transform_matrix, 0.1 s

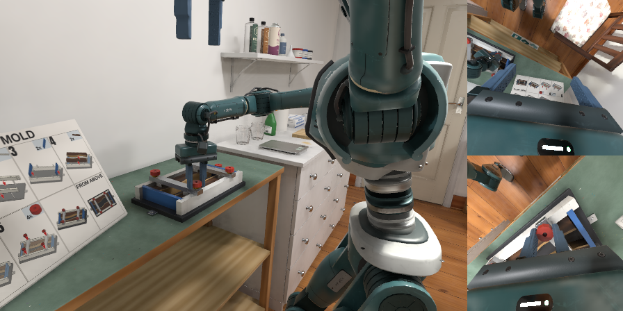R 464 -31 926, 0 0 -100, 66 75 0, 29. L 332 251 1309, 0 0 -100, 0 100 0, 110. Base. Camera 125 728 1262, 28 -92 -28, -95 -30 4
right matrix: -0.749 0.663 -0.002 0.464 0.663 0.749 -0.004 -0.031 -0.001 -0.004 -1.000 0.926; gripper: 0.029
left matrix: -1.000 0.000 0.000 0.332 0.000 1.000 0.000 0.251 0.000 0.000 -1.000 1.309; gripper: 0.110
base: 0.000 0.000 0.000

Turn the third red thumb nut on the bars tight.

right matrix: -0.342 0.940 -0.004 0.464 0.940 0.342 -0.002 -0.030 0.000 -0.004 -1.000 0.927; gripper: 0.019
left matrix: -1.000 0.000 0.000 0.332 0.000 1.000 0.000 0.252 0.000 0.000 -1.000 1.308
